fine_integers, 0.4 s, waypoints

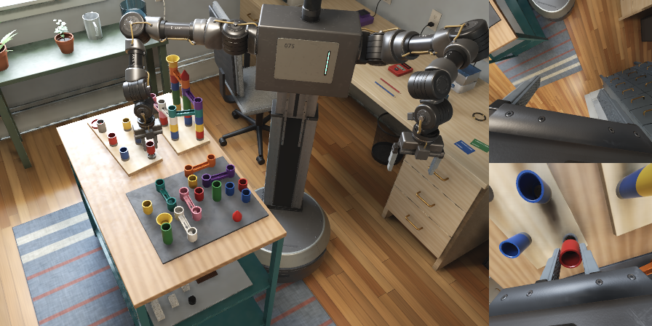R 209 -591 81, 0 0 -100, -47 88 0, 35. L 538 329 420, 1 0 -100, 0 100 0, 110. Base. Camera 1524 -93 1368, -70 -6 -71, -11 99 3
20909,-59088,8126,-7653,30417,24,3481,53791,32864,42001,50,31313,47,11000,0,0,0

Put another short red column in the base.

20835,-59176,7166,-7645,30405,-2,43,53884,32920,41944,50,31320,61,11000,22,-1,-3
